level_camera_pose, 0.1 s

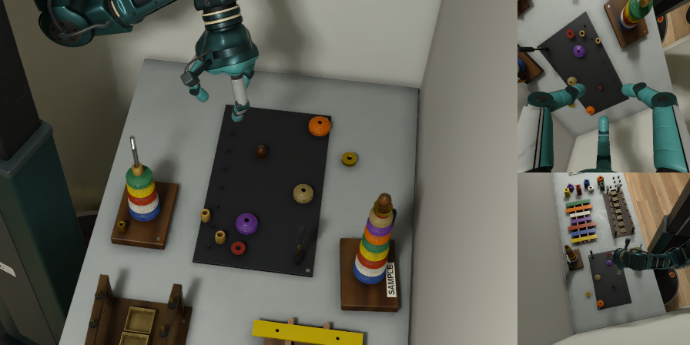R -44 1089 958, -1 100 -1, -40 0 92, 64, tips 0 -40 153, 35 20 153, -35 20 153. Base. Camera 1332, 1 81 59, 100 -1 0
R489772489499600499460500592064t500500500i500500500m500500500 B500500500

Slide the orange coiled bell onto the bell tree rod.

R498779495500600500446500584064
